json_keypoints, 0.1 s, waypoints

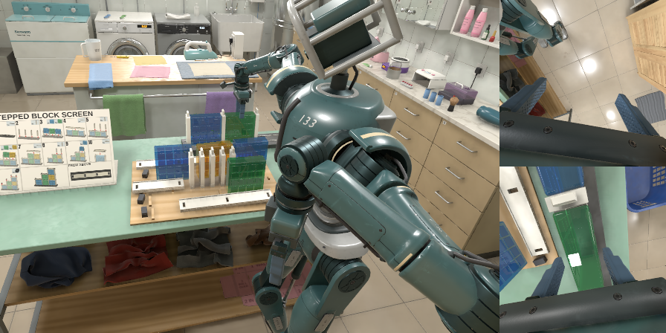R 73 -772 177, 0 0 -100, 3 -100 0, 62. L 238 302 373, 0 -1 -100, 57 82 -1, 110. Base. Camera 449 733 855, -24 -81 -53, -97 24 7
{"right": {"points": [72.9, -772.1, 297.2, 71.7, -731.2, 177.2, 74.2, -813.0, 177.1]}, "left": {"points": [238.4, 303.2, 492.9, 275.1, 356.0, 372.5, 201.4, 248.9, 373.3]}, "base": [0.0, 0.0, 0.000]}

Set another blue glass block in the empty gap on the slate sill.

{"right": {"points": [76.4, -764.3, 322.9, 75.7, -723.8, 202.8, 77.0, -805.5, 203.0]}, "left": {"points": [238.1, 302.7, 492.6, 274.6, 355.9, 372.4, 201.2, 248.6, 372.8]}, "base": [0.6, 0.0, 0.001]}
